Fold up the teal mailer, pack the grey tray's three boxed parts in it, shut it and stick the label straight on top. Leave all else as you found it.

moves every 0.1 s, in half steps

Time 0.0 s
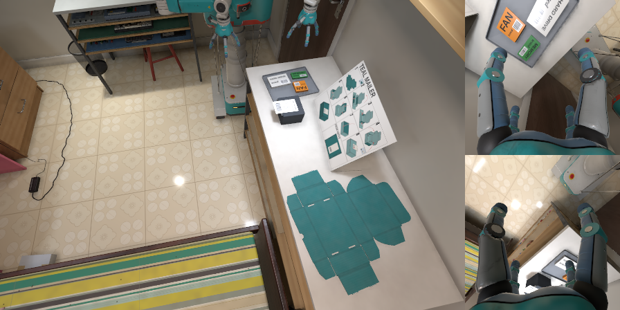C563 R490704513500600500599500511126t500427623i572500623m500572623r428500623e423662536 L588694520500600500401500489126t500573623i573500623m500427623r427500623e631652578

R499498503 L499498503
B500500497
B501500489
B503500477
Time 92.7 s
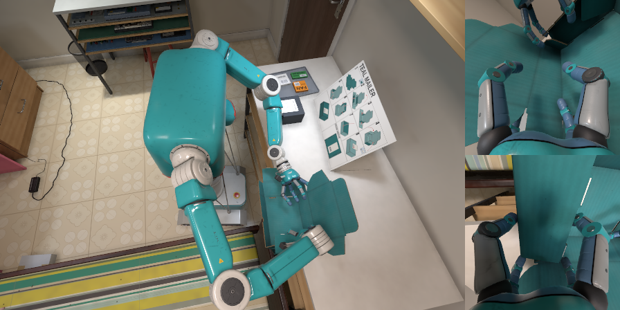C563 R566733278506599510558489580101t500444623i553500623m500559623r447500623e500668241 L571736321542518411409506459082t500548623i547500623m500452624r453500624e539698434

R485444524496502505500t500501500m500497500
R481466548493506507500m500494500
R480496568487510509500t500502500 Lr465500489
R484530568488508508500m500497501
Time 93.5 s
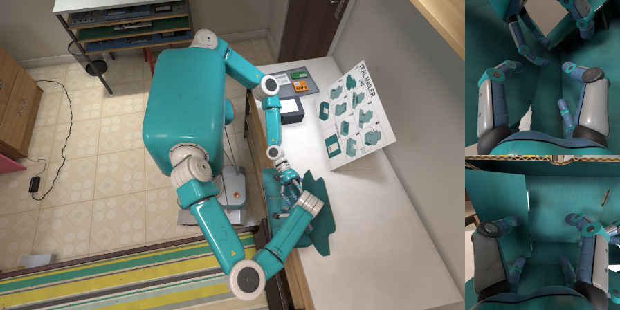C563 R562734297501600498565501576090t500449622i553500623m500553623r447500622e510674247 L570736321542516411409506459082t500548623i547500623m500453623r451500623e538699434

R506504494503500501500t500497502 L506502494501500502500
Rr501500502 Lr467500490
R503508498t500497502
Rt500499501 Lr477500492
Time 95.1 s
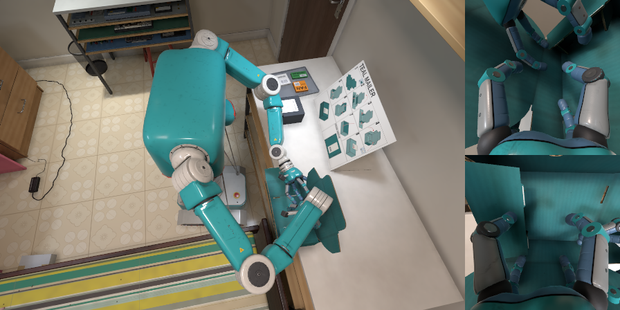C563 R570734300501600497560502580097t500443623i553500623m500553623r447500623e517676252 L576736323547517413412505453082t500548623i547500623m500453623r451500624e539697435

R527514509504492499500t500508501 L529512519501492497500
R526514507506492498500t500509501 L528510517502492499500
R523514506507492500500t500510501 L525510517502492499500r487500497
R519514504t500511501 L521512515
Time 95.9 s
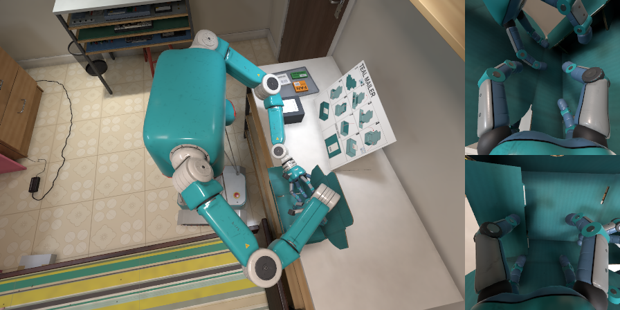C563 R575734302502600496556502583092t500448623i553500623m500553623r448500624e522677256 L580736326551516416414506449082t500548623i547500623m500453623r452500623e539697435

Rr498500500 Lt500495500i495500500m500506500r499500499
L507512507506502494500r503500500
L504514507510506489500t500495500i495500500r505500500
Rt500505500 L501512504512510482500t500495500i495500500m500505500r505500500
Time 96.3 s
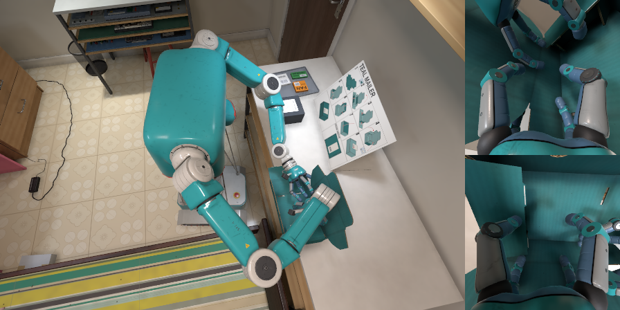C563 R575734302502600497555502583089t500451623i553500623m500553623r447500623e522677255 L580737326549517415413512452071t500542623i543500623m500458623r459500623e540697436

Rt500503500 L497512502515512479500t500498500i499500500m500501500r501500500e507484496
L497512502515512479500t500490499i485500498m500515498r514500497e511476491
Rt500502501 L497512502516512480500t500479495i470500491m500530491r528500490
Rt500501501 L497512502516512480500t500474491i463500485m500536485r533500485
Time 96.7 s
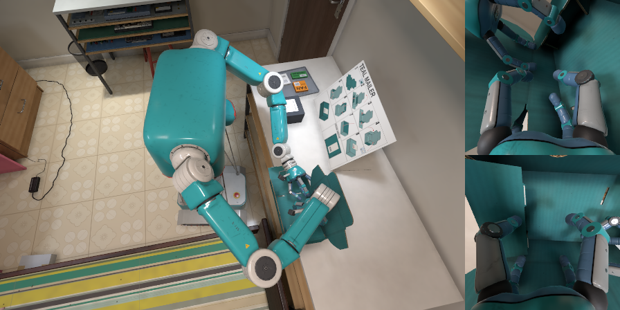C563 R575734303502600497555502583090t500450623i553500623m500553623r447500623e521677255 L579739327545520413413531462038t500526620i522500619m500474620r480500618e542693434

L494508499514512481500t500507501i510500502m500490502r486500503
Rt500501501 L491506497509510485500t500517505m500483504r471500508
Rt500500501 L491508497507508488500m500481504r463500509
Rr499500499 L500510500m500488501r472500502
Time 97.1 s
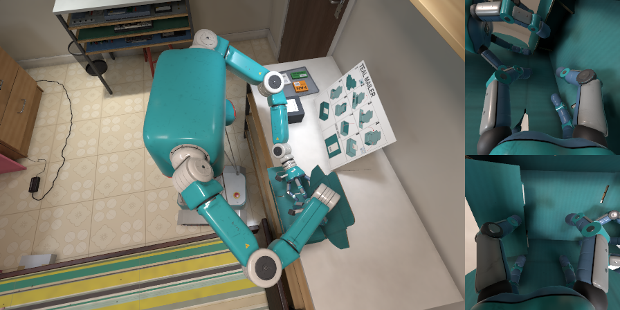C563 R575734303502600497555502583090t500450624i553500623m500553623r447500624e522677256 L577739326541521411414542470065t500537623i536500623m500459624r469500623e542691433

Rt500499500 L505520504m500495500r475500500
R499514496 L506526506m500499500r475500500
Rt500499500 L506532506m500502500r474500499
Rt500498500 L506530506501500502500m500503500r472500499
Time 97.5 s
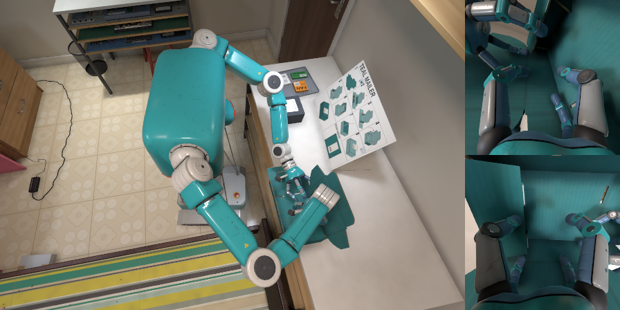C563 R575734303502600497555501584090t500450623i553500623m500553623r447500623e522678255 L577740326541522412415543471069t500538623i538500623m500456624r470500624e542691433

Rr500500501 Lm500504500r470500498
Rt500497500 L506528506m500505500r468500497
Lr466500496
Rt500496501r501500500 Lm500505499r465500495
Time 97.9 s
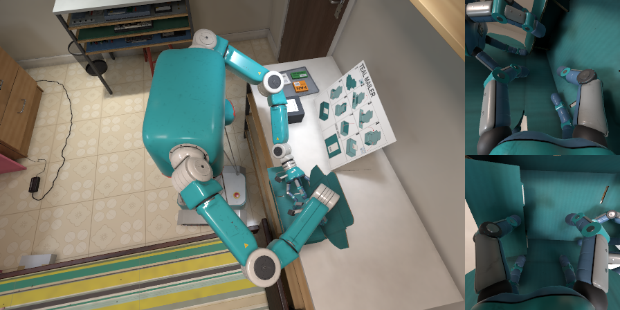C563 R575734303502600497555501584091t500449623i553500623m500553623r447500624e521678255 L577740325541524412415544472065t500538623i538500623m500459624r470500624e542690432

Lr464500494
Lm500504499r462500493
Rt500495500
L507528507m500503500
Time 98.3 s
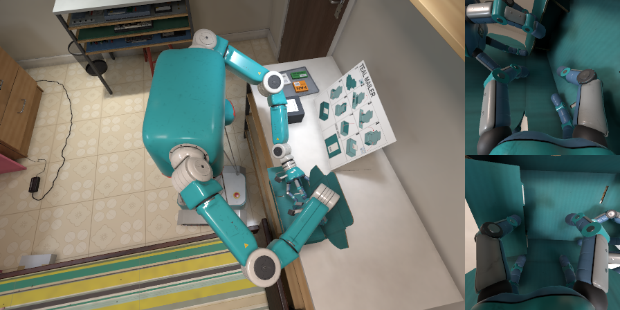C563 R575734303502600497555501584091t500449623i553500623m500553623r448500623e521678255 L577740325541523412415544472064t500538623i538500623m500461623r469500623e542690432

Lm500503500
Rt500494500e492514498
R501514494e488530500
Rt500494500r499500499e486544504
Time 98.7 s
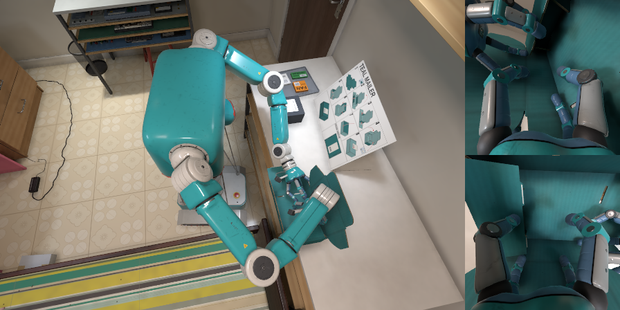C563 R575734303502600497555501584092t500448623i553500623m500553623r448500623e521680256 L577740325541523412415544472064t500538623i538500623m500461623r469500623e542690432

Re484548505
Rt500498500i497500500m500498500r502500500e484546508 Lm500504500
R497502492t500503500i495500500m500496500r504500500
R493486490t500504500m500496500
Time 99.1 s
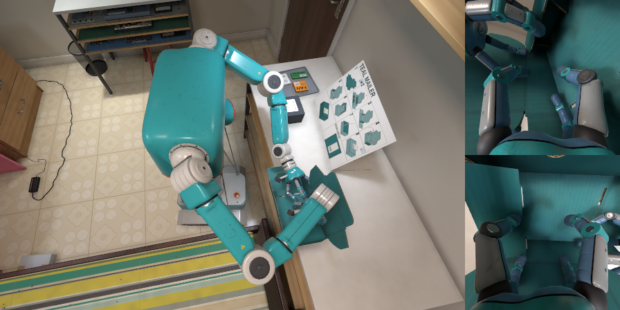C563 R574733302502600498555501584088t500449623i550500623m500551623r450500623e519687258 L577740325541523412415544472064t500538623i538500623m500461623r469500623e542690432

R491466489504500499500t500511500i484500499m500485499r517500499
R486452490t500525496i465500492m500465492r536500492 Lm500504501
R480452480507496496500t500499500i502500500m500501500r497500500
R471458471512492490500
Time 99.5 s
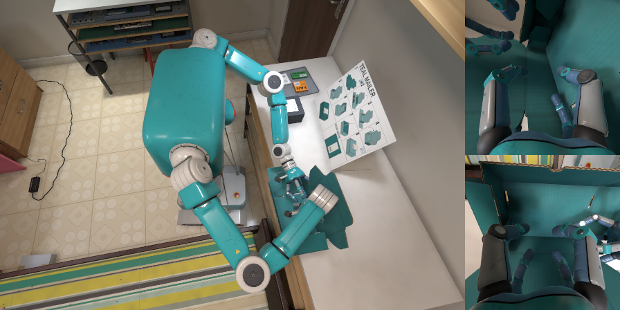C563 R570723300505600502553496585061t500461623i534500622m500535622r466500622e516683253 L577740325541523412415544472064t500538623i538500623m500461624r469500623e542690432

R464468459518490484500e415478443 Lm500504500
R461474451522488479500
R465484446524488477500 Lm500504499
R472492446524486477500m500502500
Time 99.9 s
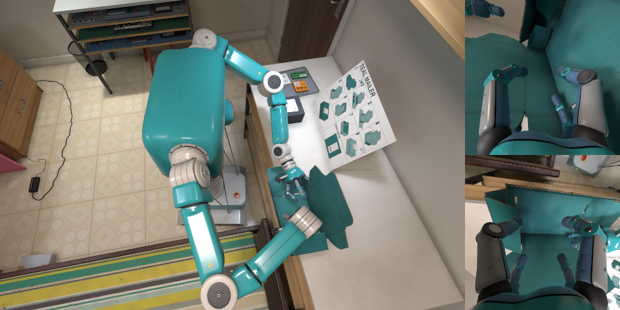C563 R561718290520596518543475587082t500452623i547500623m500547623r452500623e495676241 L577740325541523412415544472063t500538623i538500623m500462624r469500623e542690432

R478498448524486477500
R479502449522486476500
R481504448522486476500 Lm500504499
R482504447522486476500e413536502 Lr463500494
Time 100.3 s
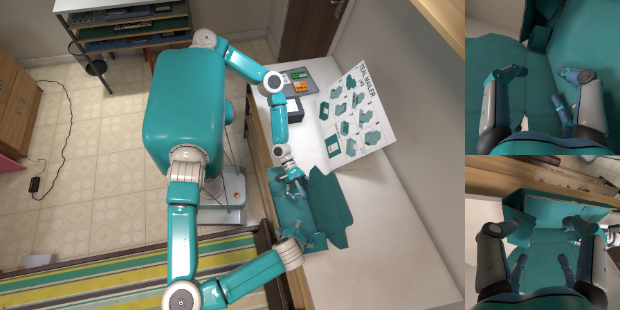C563 R556717280534587537527454585083t500452623i548500623m500548623r452500623e473670236 L577740325541523412415544472063t500538623i538500623m500462623r469500623e542690432

R482506447524486477500e421564511
R482508447524486477500
R485514452522486476500
R489526457522486476500
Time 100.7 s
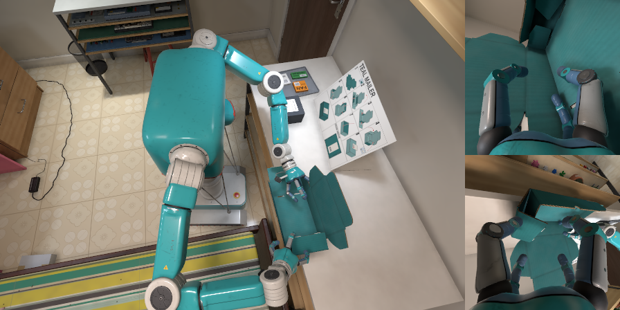C563 R552719270543571555508436577083t500452623i548500623m500548623r452500623e458684240 L577740325541523412415545472063t500538623i538500623m500461623r469500623e542690432

R495540463522486476500
R500548467522486476500
R504552469522486476500 Lr462500494
R505552471521486477500
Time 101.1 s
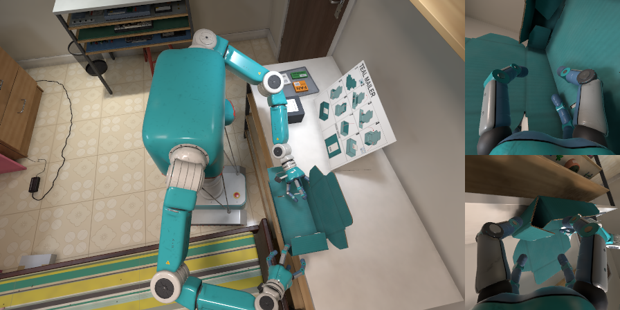C563 R551728263548552570488424564083t500452623i548500623m500548623r452500623e456699246 L577740325541523412415545472063t500538623i538500623m500461623r468500623e542690432

R505538482515490486500
hold
R504504499500500500500
R503502498
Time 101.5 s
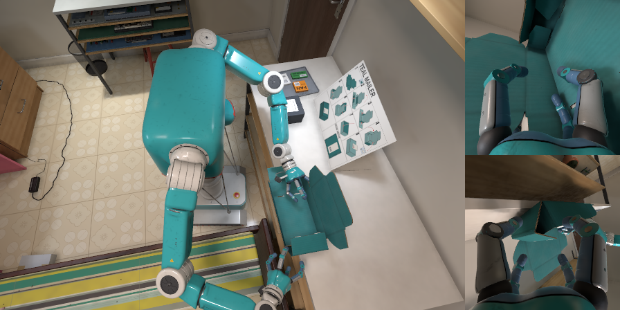C563 R551731262548547574482422560083t500452623i548500623m500548623r452500623e458705249 L577740325541523412415545472063t500538623i538500623m500461623r468500623e542690432

R506502498
R519508514496500501500 L508530509494500502500
R534518538491500501500 L505530508496500501500
R539518546487500502500 L507530507496500498500
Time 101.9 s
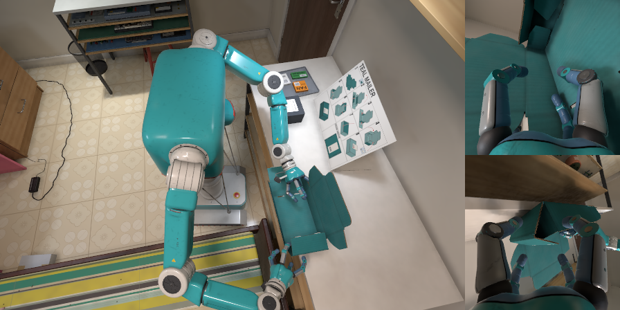C563 R554734267548550572482425564083t500452623i548500623m500548623r452500623e460706250 L577740325541523412416547473063t500538623i538500623m500461623r468500623e542690432

R538512544482500502500 L505530508496500498500
R532504539481502503500e512486490 L508530509496500498500
R527498535483504504500e510482486 L508530509496502498500
R521496532484510508500 Lm500505500
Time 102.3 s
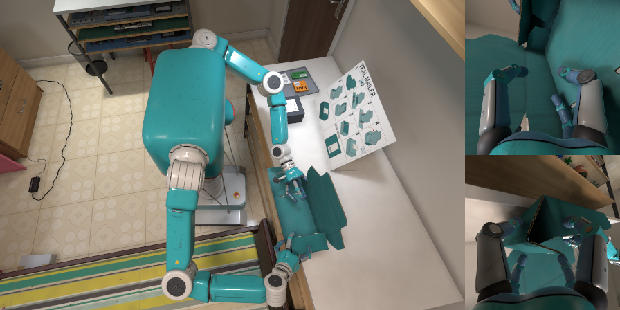C563 R560734276549560563485434574083t500452623i549500623m500548623r452500623e462704248 L576740325541523412418551475063t500538623i538500623m500461623r468500624e542689431

R517496530483516511500
R511498524488522515500 L511528510495498503500
R505502516498526518500
R504506507507526522500 Lr464500494
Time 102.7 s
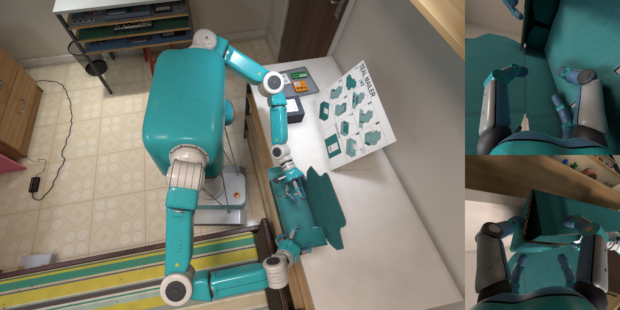C563 R561734280551569552502439579084t500451623i550500623m500548623r452500623e463698245 L576740325541523412418551475063t500538623i538500623m500462623r468500624e542689431

R503508498514524525500
R506510494516520528500i498500501
R507512493515516531500
R507514496511508524500i497500501
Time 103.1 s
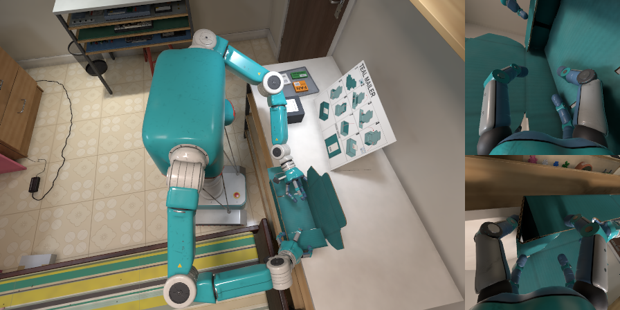C563 R561735279546573551525434571086t500449623i551500623m500548623r451500622e466696244 L576740325541523412418551475063t500538623i538500623m500462623r468500624e542689431

R503514501505504516500t500504500i496500500
Rt500505500i495500500r501500502
Rt500506500
R502516503504500507500t500507500i494500500
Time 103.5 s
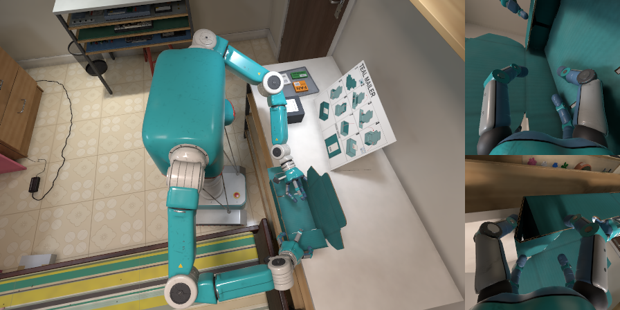C563 R561735278545574551528435570087t500448623i550500624m500548623r451500622e467696243 L576740325541523412418551475063t500538623i538500623m500462623r468500624e542689431

R498514504507500496500t500508499i494500499 Lr465500494
R492510503511502483500r502500503
R489504502511504476500t500508500
R489500502508504476500t500507500i496500500r503500501 Lm500504499
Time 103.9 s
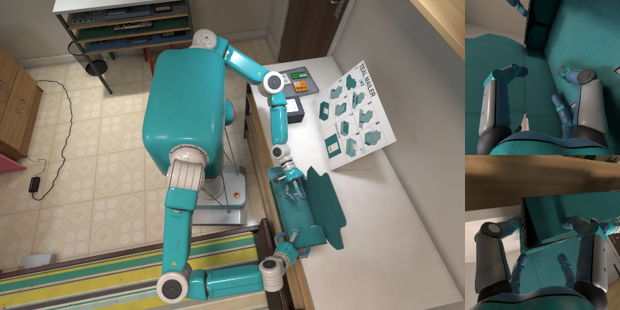C563 R560735279554565553520428567082t500452623i546500623m500548623r451500624e459700246 L576740325541523412418551475063t500538623i538500623m500462623r468500623e542689431

R493496504501506483500r501500499
R497496509493506490500t500503500i499500500
R501496509t500502500i501500500r499500499 Lr465500494
R502498503497502499500t500501500
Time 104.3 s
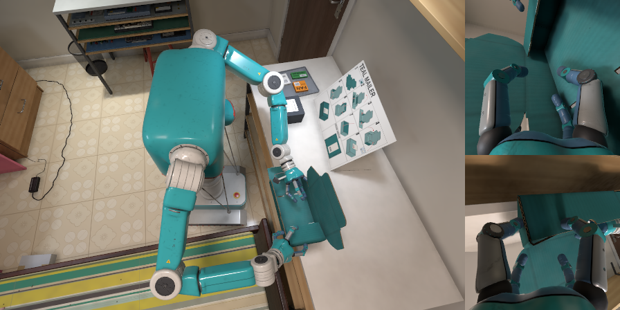C563 R558734280562560550515428568080t500454623i545500623m500548623r452500624e454702248 L576740325541523412418551475063t500538623i538500623m500462623r468500623e542689431

Ri502500500 Lm500504500
R504502499
Rt500500501i502500501
R504502499501500502500i502500501
